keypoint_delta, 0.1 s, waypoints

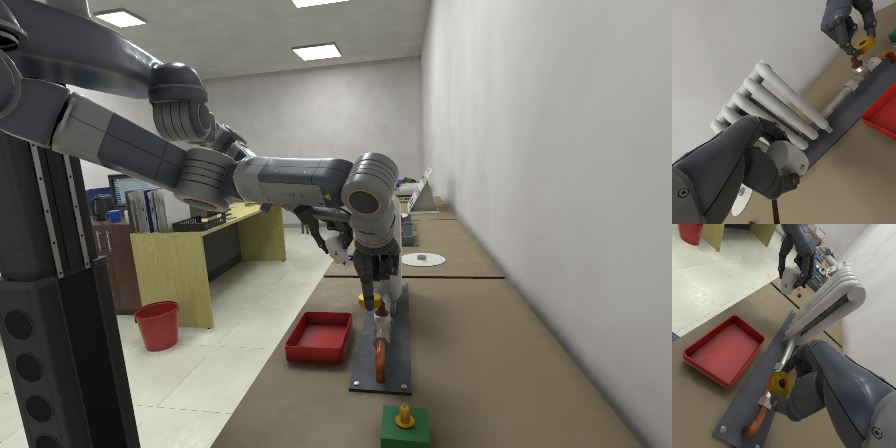R 45 248 590, 0 100 0, 14 0 99, 20, tips 15 23 124, 15 71 125, 7 45 63, -10 42 56, -22 42 51. L -12 225 881, 34 94 2, -88 31 36, 40, tips 15 -19 124, 24 -74 125, 6 -73 125, -10 -43 56, -22 -42 51. Base. Camera 375, -1 19 98, 100 6 0

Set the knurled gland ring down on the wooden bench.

R485505490500499514500499484t502516496i502484496m500500501r500499501l500500500 L500500500512495495486504506t502473493i498515498m500512496r500500500l501501501 B500500500
